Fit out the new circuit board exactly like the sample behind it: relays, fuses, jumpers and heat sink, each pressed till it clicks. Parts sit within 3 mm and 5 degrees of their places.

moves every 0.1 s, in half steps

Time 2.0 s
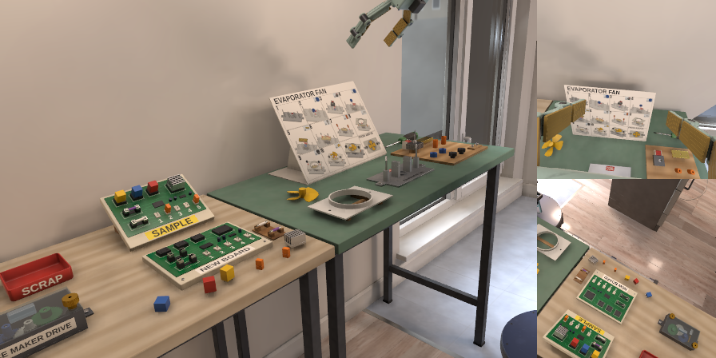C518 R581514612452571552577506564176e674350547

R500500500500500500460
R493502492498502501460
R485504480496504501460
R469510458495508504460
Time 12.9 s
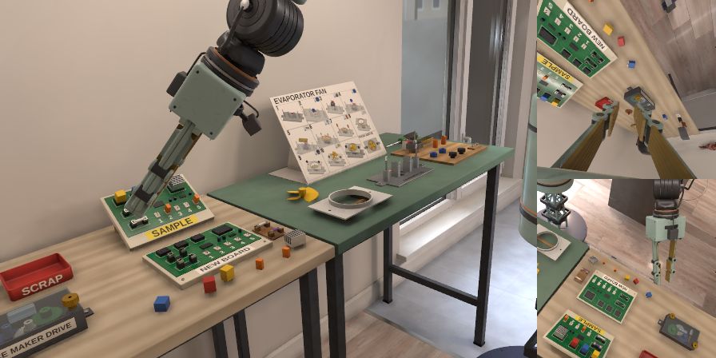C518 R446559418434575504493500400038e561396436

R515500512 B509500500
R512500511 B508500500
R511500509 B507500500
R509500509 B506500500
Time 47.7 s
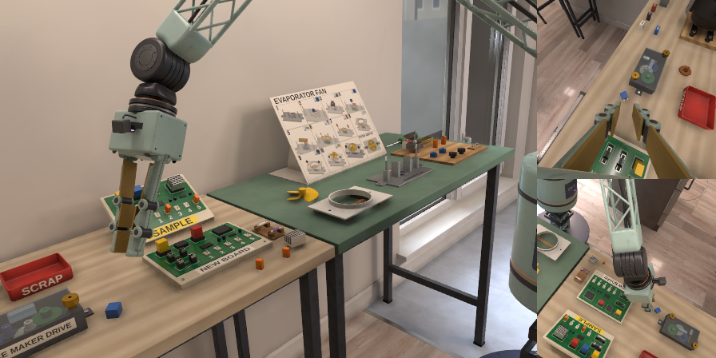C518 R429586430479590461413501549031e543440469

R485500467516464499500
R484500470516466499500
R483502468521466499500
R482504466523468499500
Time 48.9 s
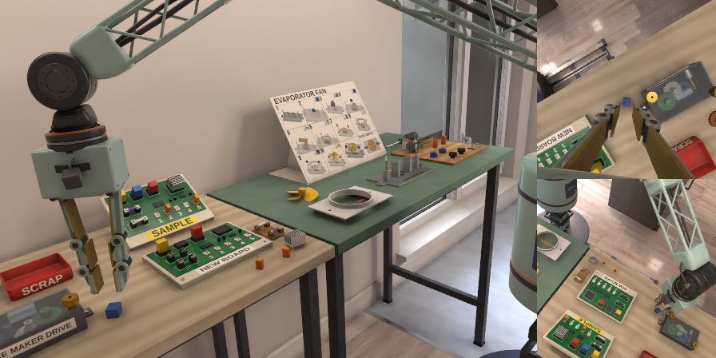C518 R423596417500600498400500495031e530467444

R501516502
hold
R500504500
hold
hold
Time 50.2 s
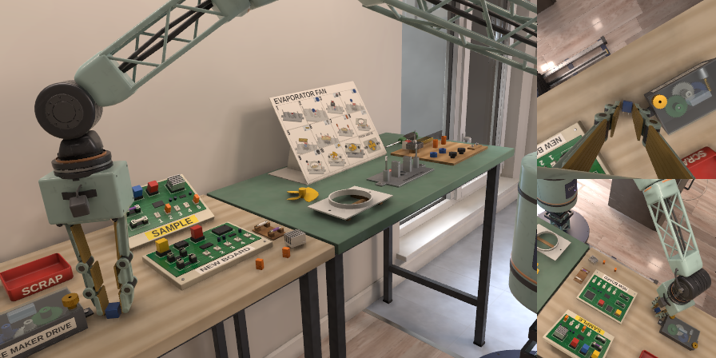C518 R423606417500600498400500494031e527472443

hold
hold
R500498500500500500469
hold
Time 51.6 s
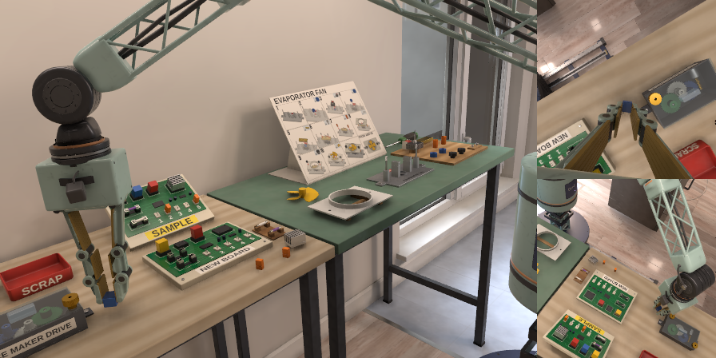C518 R423598417499600498400499496020e529469443

R525418506501514497500
R553438514501520497500
R580466520499526498500
R597486525499528498500
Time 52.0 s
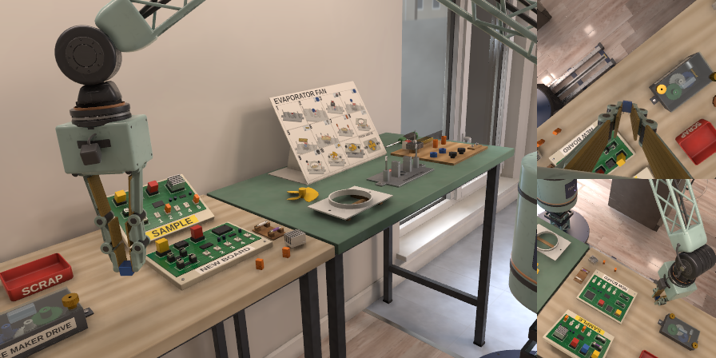C518 R433587419499600498400499509020e538452445

R604498529501530497500
R606498528501530496500
R604500527501528496500
R599508526500526494500
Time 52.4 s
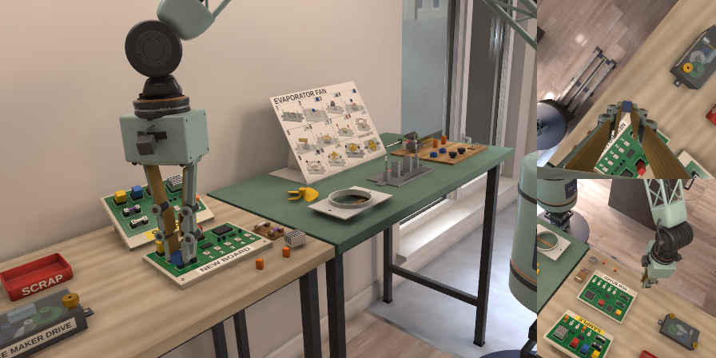C518 R457587426497600498405498532020e551434449

R574538520500524494500
R544568513501522496500
R518584504503514495500
R506572500
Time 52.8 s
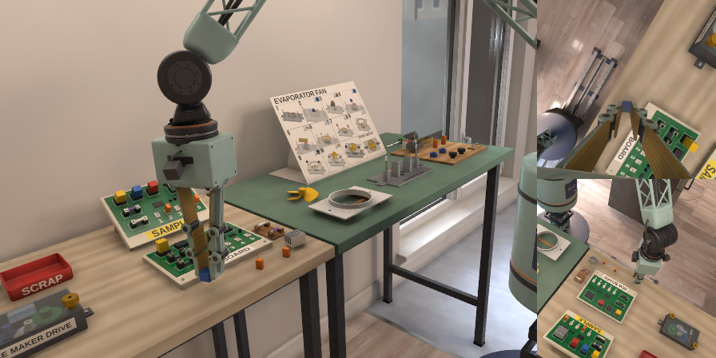C518 R466600428499600498410500544020e551434449

R499548498
R498530501
R500514500
R500508500
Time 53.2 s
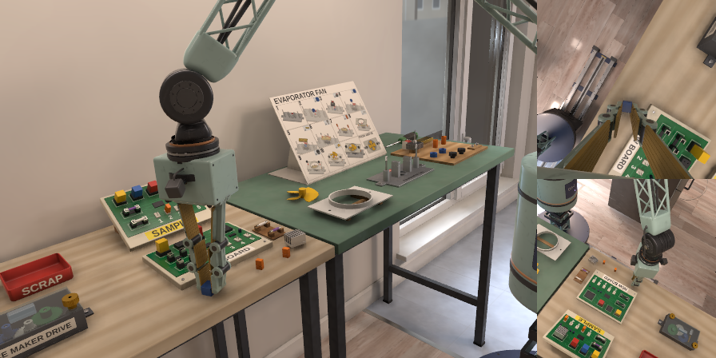C518 R466606428499600499410500544020e548438448

R500506500
R501502502500502500500
R500502500
hold
R500502500500500500517
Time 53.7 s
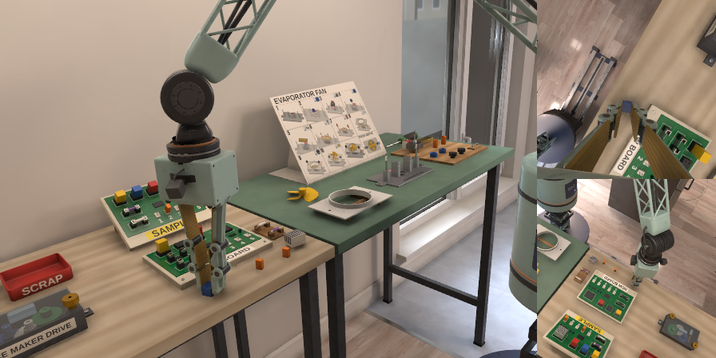C518 R466606428499600498411500545020e548438448

hold
hold
hold
hold
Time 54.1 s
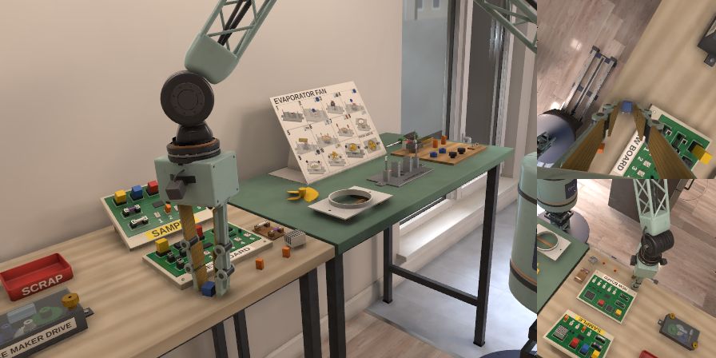C518 R466606428499600498411500545038e547438448

hold
R500498500
R500490500
R500478500
R500462500
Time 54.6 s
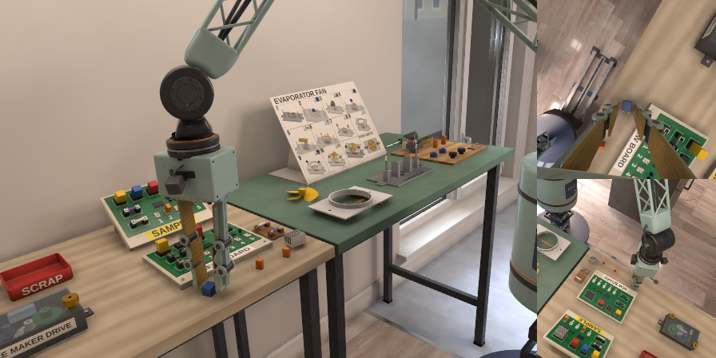C518 R466604428499600498411500545038e548437448

R500454500
R500460500
R500476500
R500490500
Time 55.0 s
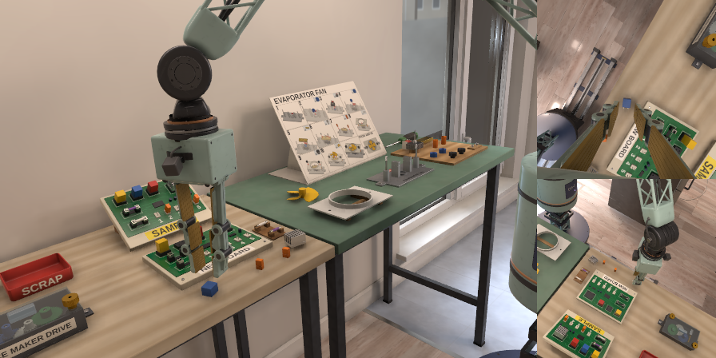C518 R466596428499600498411500545038e552433449

hold
hold
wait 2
R500486500
R499474498502500499500
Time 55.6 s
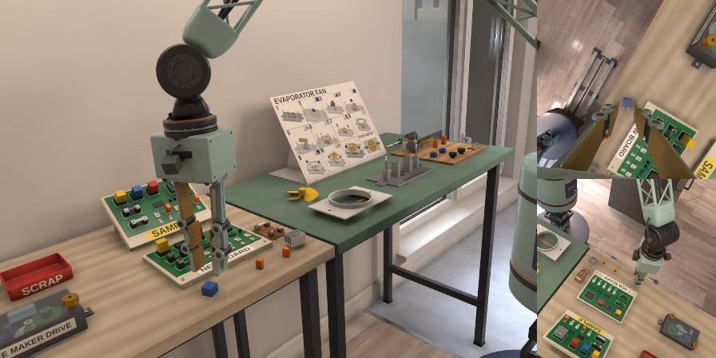C518 R466596428499600498411500545038e552432449

R499472496511500494500
R496484493521500487500
R494498489530500484500
R495504491534500482500
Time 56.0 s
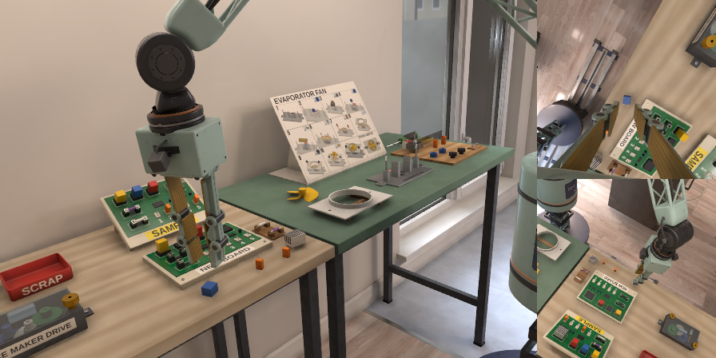C518 R465591427506599510411501545038e551436443

R497510492536500482500
R496512495536500482500
R497512492539500483500
R496510493539498483500
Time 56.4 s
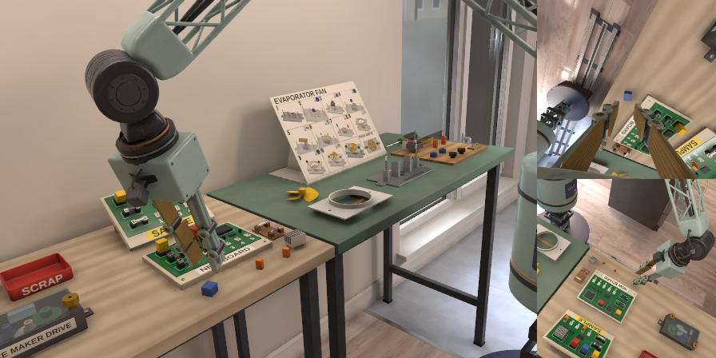C518 R464593426518593533411501545038e543451431

R496510493536498482500
R498510494535500484500
R497512492531500485500
R499512492526500489500
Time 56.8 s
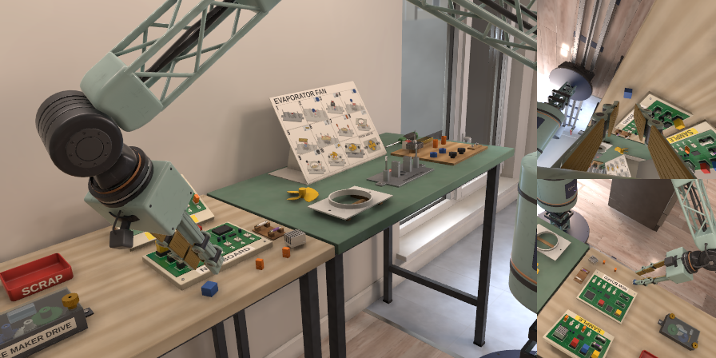C518 R464594424527580553411501545038e536469420

R496512493516500492500
R497514491
R496512493
hold
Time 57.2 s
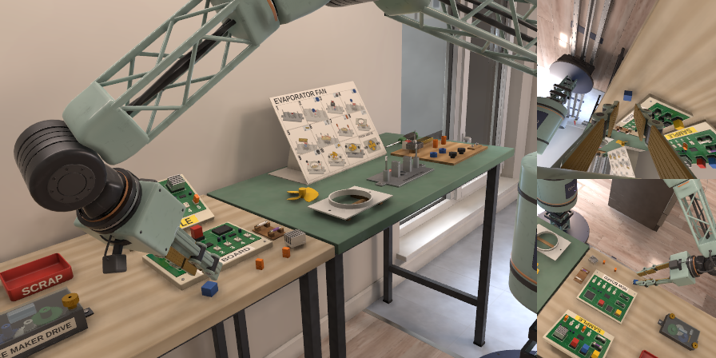C518 R463597423530576558411500546038e533479416

R500502500
hold
hold
hold
R500510500500498500500
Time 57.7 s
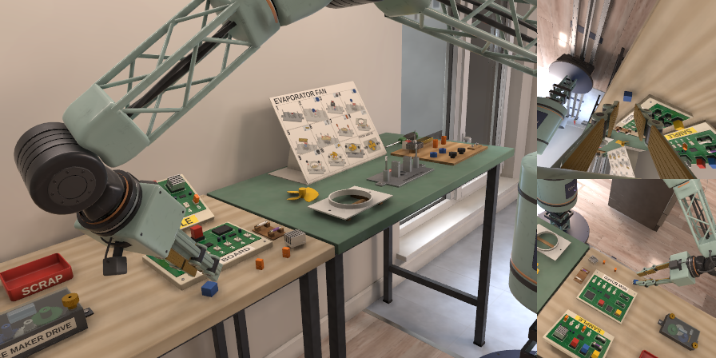C518 R463597423530575558411500545038e534479416

R501520502
R503534501
R503538501
R502532499
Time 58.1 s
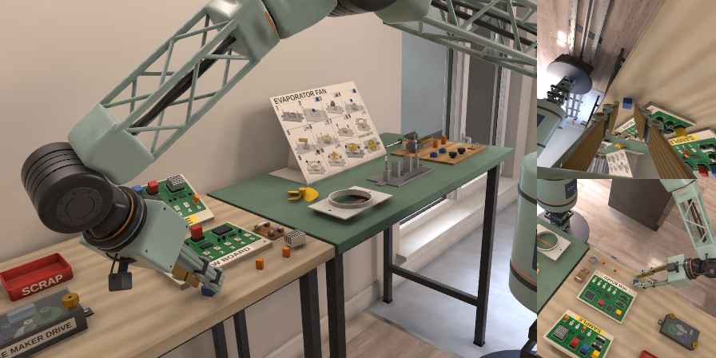C518 R463604423530575559411500545038e533482415

R500520500
R500510500
R500506500
hold
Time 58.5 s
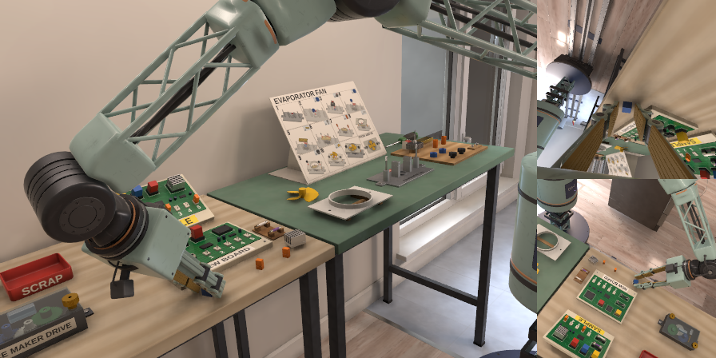C518 R463606423529575559410500545038e532483415

R500500500500498500462
R500500500
hold
hold
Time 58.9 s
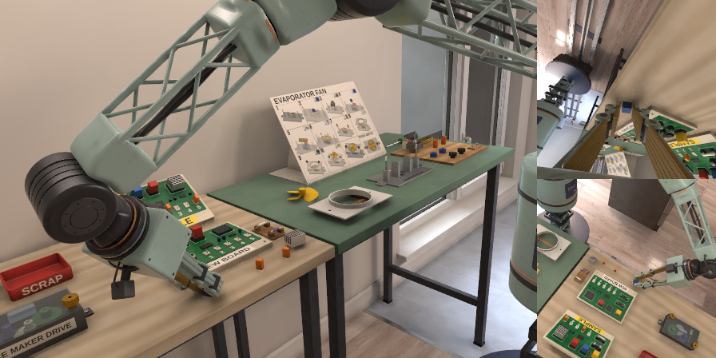C518 R463606423529575559410500544022e532483414

hold
hold
hold
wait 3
R500486500
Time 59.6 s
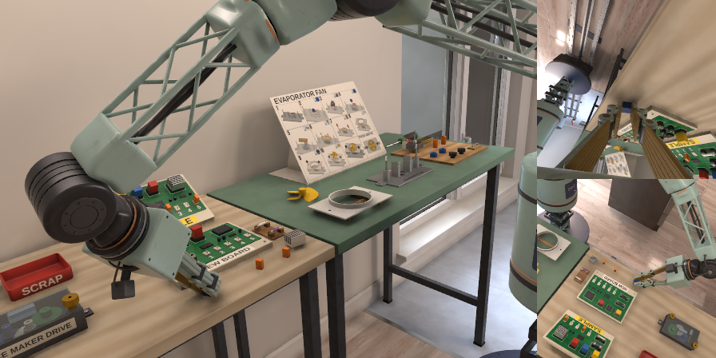C518 R463606423529575559410500544020e532483414

R500472500496502501500
R499464498487506504500
R498468501475510508500
R499470503467512509500
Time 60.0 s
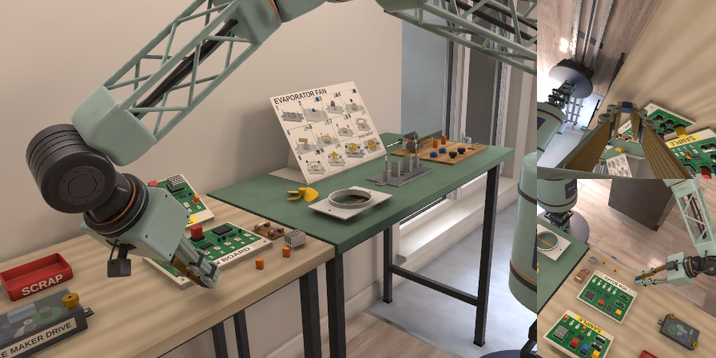C518 R463600423528580553412501547020e534475418

R499472503463514510500
R497474503464518512500
R496476506464520512500
R497478509464520512500
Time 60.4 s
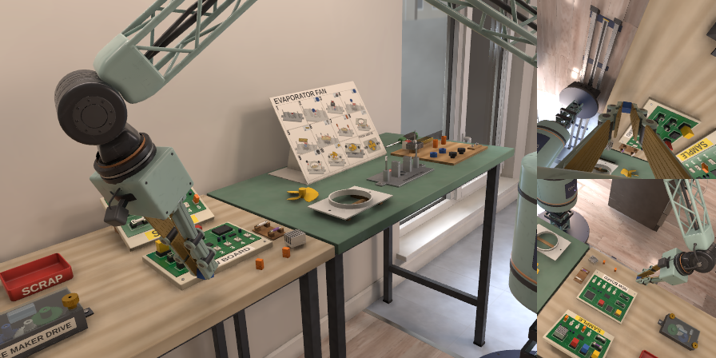C518 R463595424526592529417506555020e538459431

R496480512465522514500
R496482512467524515500
R492484515469524515500
R492486515471524514500
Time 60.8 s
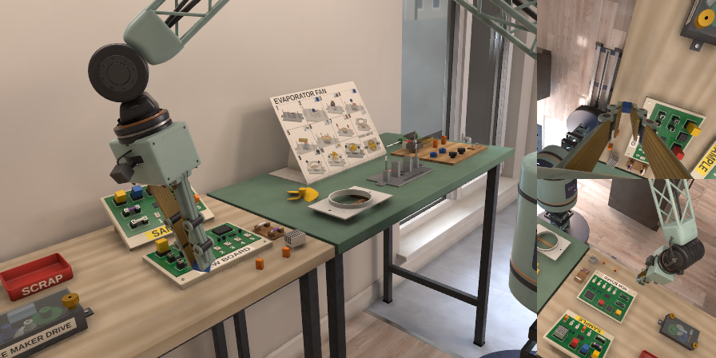C518 R462591426519598504426512566020e542446445

R493488517473526513500
R493490517475528515500
R493490517476530516500
R491490518478530516500
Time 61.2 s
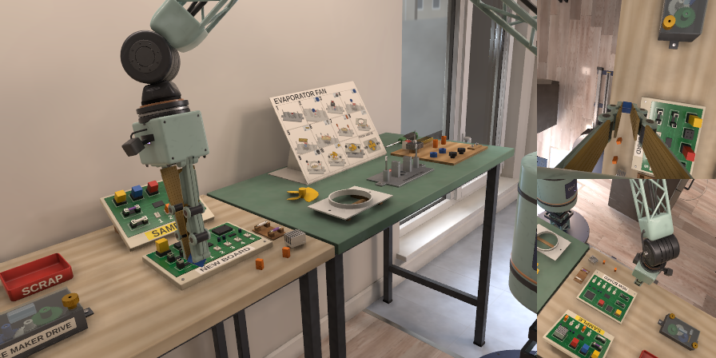C518 R460589429508598484438518576020e547436457

R492492520480530517500
R492496520484532516500
R494496519486532515500
R492496520488534515500
